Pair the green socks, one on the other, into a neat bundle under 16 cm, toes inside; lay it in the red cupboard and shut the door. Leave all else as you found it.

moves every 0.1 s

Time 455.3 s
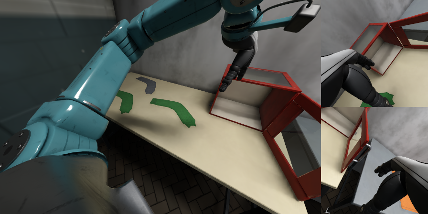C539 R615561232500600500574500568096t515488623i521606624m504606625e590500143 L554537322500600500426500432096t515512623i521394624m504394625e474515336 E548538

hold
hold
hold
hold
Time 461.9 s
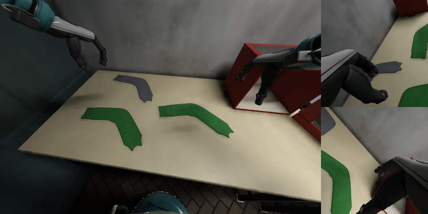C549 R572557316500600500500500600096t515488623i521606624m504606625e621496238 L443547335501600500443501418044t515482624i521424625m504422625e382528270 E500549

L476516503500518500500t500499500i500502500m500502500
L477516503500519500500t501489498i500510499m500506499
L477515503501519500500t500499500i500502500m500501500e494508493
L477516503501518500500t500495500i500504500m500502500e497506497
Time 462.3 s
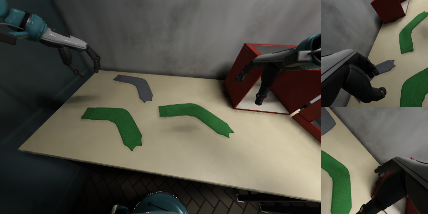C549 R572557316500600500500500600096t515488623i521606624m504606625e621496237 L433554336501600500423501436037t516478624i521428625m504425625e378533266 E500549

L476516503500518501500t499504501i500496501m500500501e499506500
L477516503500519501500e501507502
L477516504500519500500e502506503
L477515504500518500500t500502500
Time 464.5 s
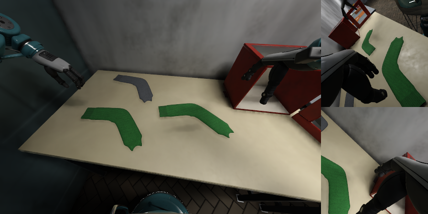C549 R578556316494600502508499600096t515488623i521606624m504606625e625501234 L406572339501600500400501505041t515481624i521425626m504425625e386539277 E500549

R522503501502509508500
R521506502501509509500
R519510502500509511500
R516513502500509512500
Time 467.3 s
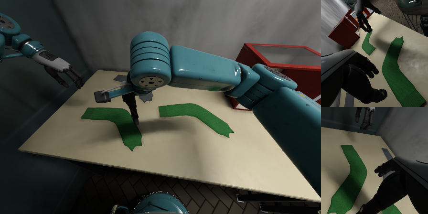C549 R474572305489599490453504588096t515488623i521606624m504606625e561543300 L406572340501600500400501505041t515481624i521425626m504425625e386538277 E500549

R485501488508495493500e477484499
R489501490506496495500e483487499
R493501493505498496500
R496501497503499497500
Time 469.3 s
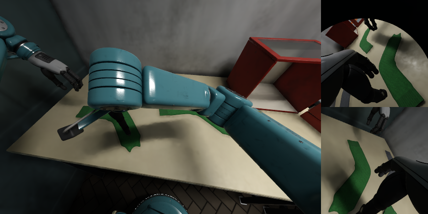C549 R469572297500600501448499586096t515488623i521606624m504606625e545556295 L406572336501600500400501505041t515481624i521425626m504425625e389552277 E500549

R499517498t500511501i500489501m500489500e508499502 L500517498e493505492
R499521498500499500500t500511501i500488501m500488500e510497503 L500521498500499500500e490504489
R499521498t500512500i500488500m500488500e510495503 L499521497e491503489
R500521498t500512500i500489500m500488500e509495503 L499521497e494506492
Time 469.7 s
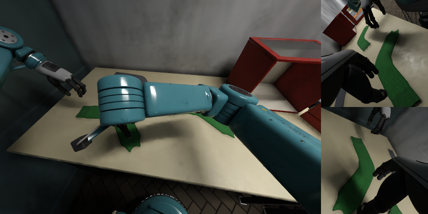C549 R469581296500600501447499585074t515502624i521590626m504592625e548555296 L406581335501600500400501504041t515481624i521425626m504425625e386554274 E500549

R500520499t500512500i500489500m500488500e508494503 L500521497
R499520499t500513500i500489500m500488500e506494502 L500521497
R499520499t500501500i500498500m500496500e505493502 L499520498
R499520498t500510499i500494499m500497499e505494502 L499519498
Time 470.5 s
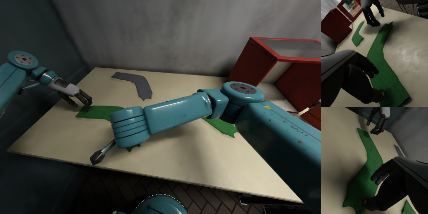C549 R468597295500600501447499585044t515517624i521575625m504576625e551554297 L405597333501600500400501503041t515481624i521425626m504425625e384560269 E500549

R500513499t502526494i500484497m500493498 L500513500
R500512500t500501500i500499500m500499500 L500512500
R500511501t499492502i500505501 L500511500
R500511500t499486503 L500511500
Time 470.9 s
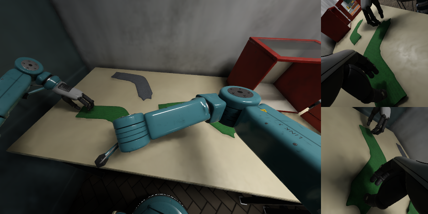C549 R468602295500600501447499585035t515523624i521572625m504574625e552557296 L405602333501600500400501503041t515481624i521425626m504425625e384563268 E500549

R500510500 L500510500
R500507500 L500506500
Ri500501500
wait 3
L501501500
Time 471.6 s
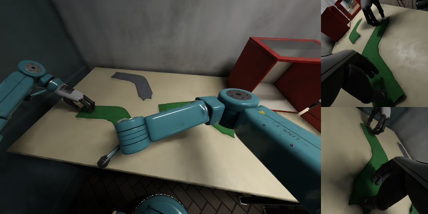C549 R468604295500600501447499585041t515519624i521575625m504574625e552559296 L405604333501600500400501503041t515481624i521425626m504425625e385564268 E500549

R501502500500501501500 L502503502499501500500
R501503500500502501500 L503504503499502500500
R501504500500502500500 L503503503500502500500
R501503499500502500500 L502503503
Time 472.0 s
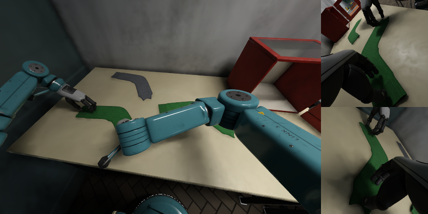C549 R468605295499600501448499586041t515519624i521575625m504574625e552560296 L406605333501600499400501505041t515481624i521425626m504425625e386564269 E500549

R500503499 L502504502500501500500
R500504500500501500500 L502505502
R500505500 L501505501500501500500
R500505500 L500505501
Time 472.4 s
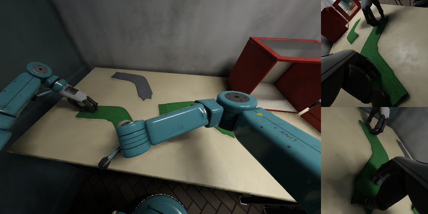C549 R469607295499600501450499587041t515519624i521575625m504574625e552561295 L407607334501600499400501506041t515481624i521425626m504425625e387564271 E500549

R500505500 L500505500
R500506500 L500505500
R500500500 L500500500
hold
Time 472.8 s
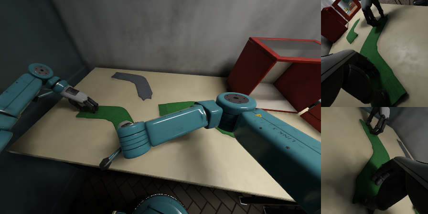C549 R469608295499600501450499587041t515519624i521575625m504574625e552561295 L407608334501600499400501507041t515481624i521426626m504426625e388565271 E500549

hold
Li500499499
Lm500499500
hold
Rt500501500i500499500 Lt500499500m500501500
R500501500t500505500i500495500m500496500 L500501500t500495500i500504501m500505500
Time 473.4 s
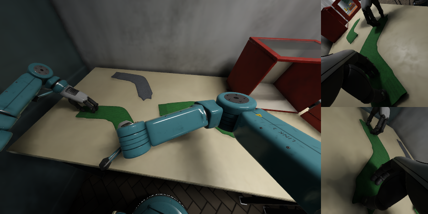C549 R469608295499600501450499587041t515519624i521575625m504574625e552561295 L407608334501600499400501507041t515481624i521425625m504425625e388565271 E500549

R500502500 L500502500
R500502501t500505500i500495500m500496500 L502502500m500505500
R499502503t500504500i500495500m500496500 L503502500t500496500i500506500m500505500
R498502504t500504500i500495500m500496500 L504502500i500506500m500505500
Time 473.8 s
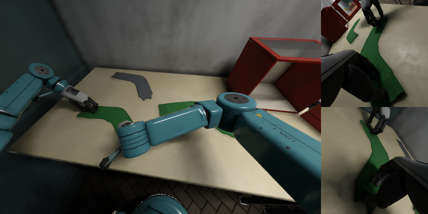C549 R468608295499600501450498586031t515524624i521569625m504570625e552562295 L408608334501600500400501507032t515477624i521430626m504431625e388565271 E500549

R498502504t500504500i500495500m500496500 L505502499t500496500i500506500m500505500
R498502505t500504500i500495500m500496500 L505502499t500496500i500506500m500505500
R498502505t500504500i500495500m500496501 L504502500t500496500i500506500m500505500
R498502505t500505500i500495500m500496501 L504502500t500496500i500506500m500505500
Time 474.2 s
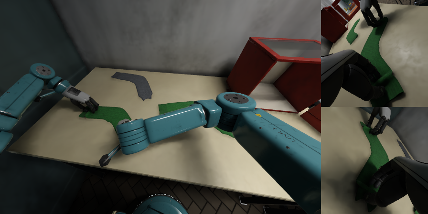C549 R467608297499600501450499586021t515528624i521562625m504564625e552561295 L410608334501600500400501507021t515473624i521437626m504437625e388565271 E500549

R498502504i500495500m500496500e499505498 L505502500t500496500i500506500m500505500
R497502504t500505500i500496500m500495500e499506498 L505502500t500495500i500506500m500505500
R497502504t500505500i500496500m500495500e498504499 L505502500t500495500i500506500m500505500
R498502504t500505500i500496500 L504502500t500495500i500506500m500505500
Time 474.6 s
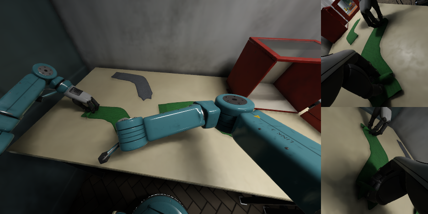C549 R466608299499600501450499587009t515533625i521556625m504558625e551563295 L411608334501600499400501507009t515468624i521445626m504444625e388566270 E500549

R498502504t500505500i500496500m500496500 L504502500t500495500i500506499m500505500
Rt500505500i500496501m500496501 Lt500494500i500506499m500505500
R499501502t500506500i500496501m500496501 Lt500494500m500505500
R500495501t500506499i500495499m500495500 L500496500t500493499i500504499m500505500
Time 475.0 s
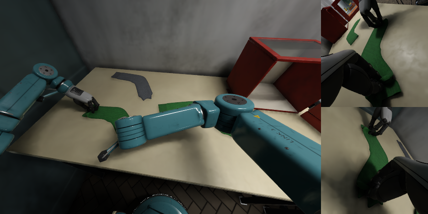C549 R466608299499600501450499586001t515537625i521552626m504554625e551562295 L412608334501600500400501507001t515466625i521450626m504449625e388566270 E500549

R500486501t500508499i500495498m500494499 L500486500t500492498m500501500
R500472500t500507499i500497499m500498499 L500473500t501486496i499509497m500503498
R500462500t501511497i499493498m500498499e497475506 L500462499t502480493i498512495m500505497
R500457500t501517494i499489496m500496497e497458508 L500457500t502480493i498513495m500506497
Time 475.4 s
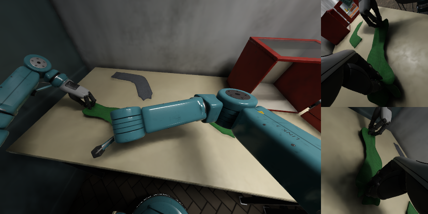C549 R466598299499600501450499586000t515538626i522552626m504551626e550557296 L412598334501600499400501507000t515464625i521450626m504451625e387563271 E500549

R500456500t502520492i498486494m500494496e498445507 L500456500
R500468500m500494497e499457503 L500468500
R500486500e500481501 L500486500t502480493
Rm501495498
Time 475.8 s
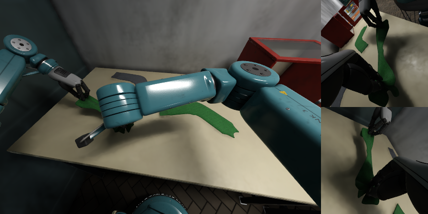C549 R466585300499600501450498586000t514539625i520552626m503550625e550541298 L412585334501600500400501507000t515464625i522451625m504452625e387558273 E500549

hold
hold
hold
R500500500
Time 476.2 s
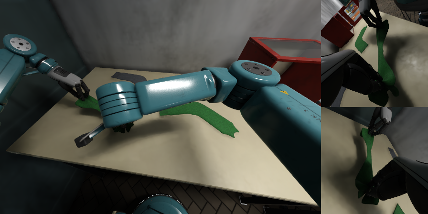C549 R466585300499600501450499586000t514539625i520552626m504550625e550541298 L412585334501600499400501507000t515464625i522451625m504452625e387557273 E500549

hold
hold
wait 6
R520496506500499500500 L519495504501499499500
R540491512500498500500 L538491508502498499500
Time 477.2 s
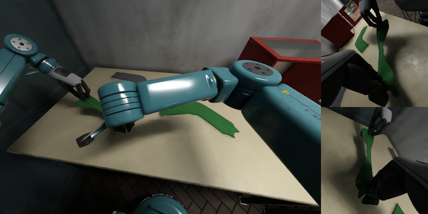C549 R469584300499600501449499586000t514539625i520552626m504550625e553541299 L415584335502600500400502506000t515464625i522451625m504452625e388558274 E500549

R550489514500498500500 L549489509502498499500
R549489514500498500500e554494497 L548488509502498498500
R547489514500498499500e553493493 L545489509502498498500
R548489514500498499500e552495489 L546490510502498498500
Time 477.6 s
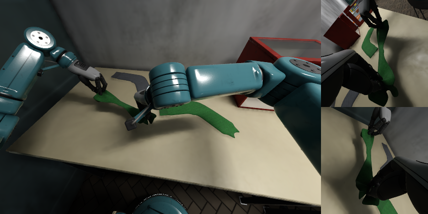C549 R487580306499600501447498585000t514539625i520552626m504550625e576539297 L433580338503600502400503503000t515464625i522451625m504452625e394559279 E500549

R549490514500498500500e552498484 L547490510502498498500
R549492514500498500500e551499480 L546492509502498498500
R548494514499498499500e550499477 L546494509503498499500
R548496514499497499500 L547495509503498498500
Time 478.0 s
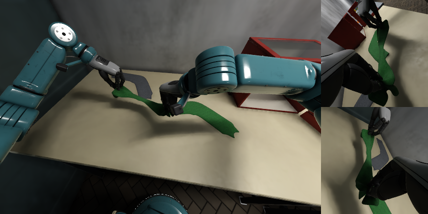C549 R510576312499600501444498583000t514539625i520552626m504550625e597538290 L455576343505600506400505501000t515464625i522451625m504452625e403559285 E500549

R549498515 L547497510502497498500
R549500514500498500500 L547499510502497498500
R549501514500498500500 L547501510502498498500
R549502514500498499500 L547502509503498498500e526497511
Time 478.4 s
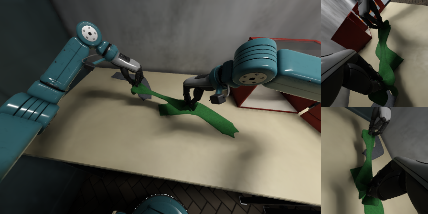C549 R528576318499600501442499581000t514539625i520552626m504550625e615540277 L473575347507599509400508497000t515464625i522451625m504452625e414559291 E500549

R549502514500498499500 L547503509503498499500
R549502514500498500500 L546502509503498499500
R550503515500498500500 L547502509502498498500
R550503515500498500500 L547503510502498498500
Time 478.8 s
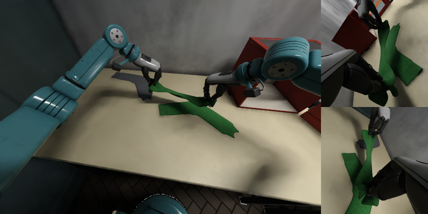C549 R549577324499600501439499579000t514539625i520552626m504550625e625541263 L493577351509599512401509495000t515464625i522451625m504452625e427558295 E500549

R549503515500498500500 L547503510502497498500
R549503514500497499500 L547502510503497498500i498512495
R549502514 L547502510503498498500
R546503513500498499500e506497487 L544502509503498499500e535487502
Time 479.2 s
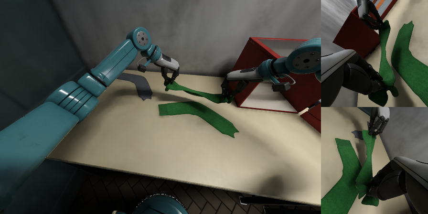C549 R573578331499600501436499577000t514539625i520552626m504550625e630542255 L515578356511598516401512492000t515464625i522451625m504452625e443555297 E500549

R529502508 L528502505e520490501
R510500503
L500500500500500499500
hold
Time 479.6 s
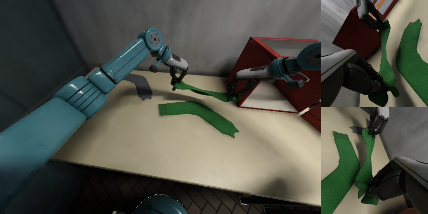C549 R580578333500600501435499576000t514539625i520552626m504550625e631541253 L523578357511598517401513490000t515464625i522451625m504452625e449551297 E500549

L500500500
R500500500
hold
hold
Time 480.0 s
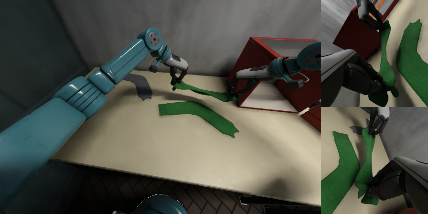C549 R580578333500600501435499576000t514539625i520552626m504550625e631541253 L522578357511598517401513491000t515464625i522451625m504452625e449551297 E500549

hold
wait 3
R500500500500499501500
hold
hold
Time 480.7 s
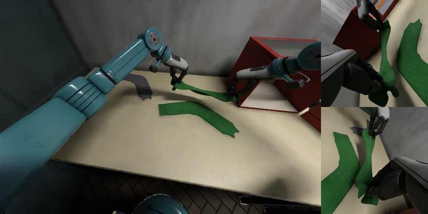C549 R580578333499600501435499576000t514539625i520552626m504550625e631541253 L522578357511598517401513491000t515464625i522451625m504452625e449552297 E500549

hold
R499511502500499500500 L498511499498498501500
R498522502500497500500 L495521497496497502500
R495524494 L493524491492498504500
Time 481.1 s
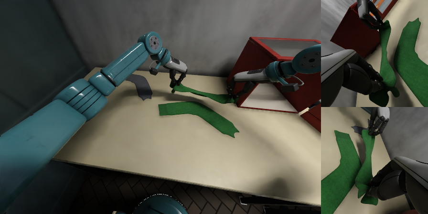C549 R580582333499600501433499574000t514539625i520552626m504550625e630542253 L521582356510598514401511488000t515464625i522451625m504452625e448554297 E500549

R493520485 L493519485490499506500
R493519479 L493518481490500506500
R493520479 L493520480493500505500
R492521480 L493521481496500502500
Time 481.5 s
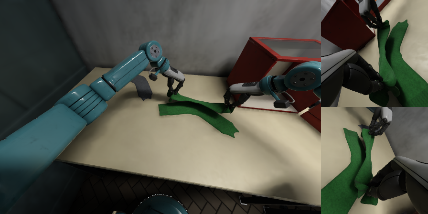C549 R577591326499600501433499574000t514539625i520552626m504550625e632544248 L518591349502600502401502486000t515464625i522451625m504452625e446558296 E500549

R492520481 L493521481498500501500
R494520483499499500500 L494521483499500501500
R495521486498499499500 L496521486500500502500
R496521490498500498500 L497520490499500503500
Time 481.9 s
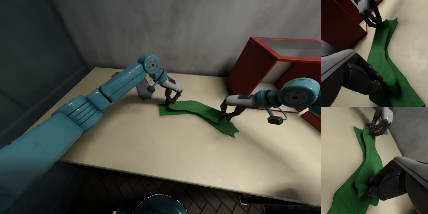C549 R574600319500600500432500573000t514539625i520552626m504550625e634545244 L516600341500600500401500486000t515464625i522451625m504452625e440566294 E500549

R497520493498500498500 L497519493499500503500
R498518496 L499517496
R499515498 L500514498
R500509499 L500508499
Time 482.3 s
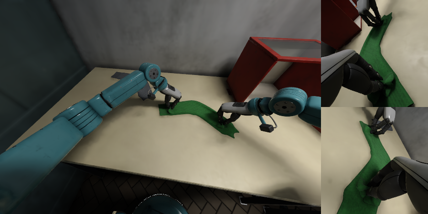C549 R573607317502600498432502573000t514539625i520552626m504550625e633546245 L515607339497600500401497486000t515464625i522451625m504452625e440569293 E500549

hold
R500503500
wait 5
R500504500i500487495 L500504500
R501505499t502509496i501496498m500503500 L499505500t501489496i499502499m500496500
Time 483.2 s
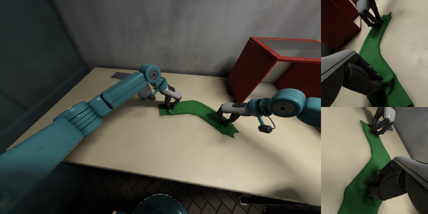C549 R573607317502600499432502574000t515539625i521552626m504549625e633547245 L515607339497600500401497486000t515464625i522451625m504453625e440569293 E500549

R502505498t501490499i501514501m500518501 L498505500t501507499i500484502m500486501
R503504496t500478499i500525499m500524501 L496505500t500520499i501472501m500475501
R504504495t500474500i499525500m500527501 L493504500t501523499i499471499m501477500
R505504494t500477500i499526499m500522500 L491503499t501523500i499474498m501478500
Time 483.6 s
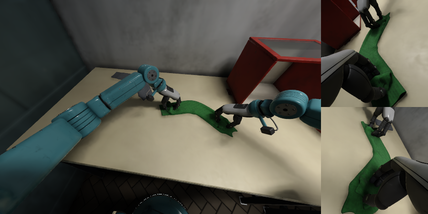C549 R575608316501600499432502573038t515519624i521571625m504573625e634546244 L513608339498600500401498486037t515481624i521428625m504430625e438570293 E500549

R506504493t500484499i499519499m500516500 L491503500i498480497m501481499
R507504493t500496500i499514499m501511500 L492503500t500502500i499487497m501485499
R506504494t500503500i500508499 L493502500500500501500t500497500i499492499m500490500e492498500
R504503496i500503500 L494502500i500497500e494497500
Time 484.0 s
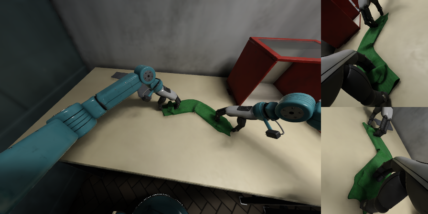C549 R577608313501600499432501573060t515511624i520587624m504586624e635545240 L510608339497600500401497486059t516487624i520413622m505414623e435570292 E500549

R503503497t500504500i500499500m500499501 Li500501501m500499501
Ri500497501m500496501 L499502500i501505502m500502502
Ri501495501m500494501 L499502500i501506502m500504502
Ri501494501m500494501 Li501507502m500505502
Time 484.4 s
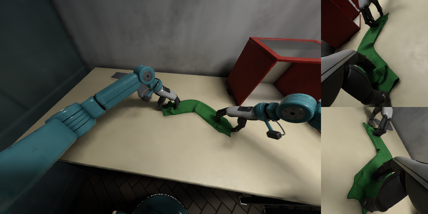C549 R577608313501600499432501573054t515515624i521585625m504584625e635545240 L510608339498600500401498486055t516485624i521416625m505415625e434570292 E500549

Ri501494501m500494501 Li500507501m499506501
Rt500501501i500498501m500500501 Li500506501m499506501
Rt501508499i500495500m500499500 Li500505500m499505500
Rt501514498i500491499m500497499 Lm500504500
